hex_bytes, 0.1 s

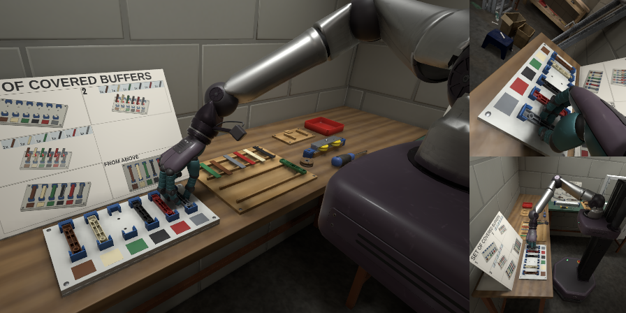R -100 377 537, 0 100 0, -79 0 -61, 10, tips 15 34 123, 24 59 125, 6 60 124, -10 43 56, -22 42 50. Base. Camera 398, 3 45 89, 100 -6 0

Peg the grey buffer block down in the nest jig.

800800800800800800FFF7F97BB81880B82B80C80682A812800800800800800800800800800
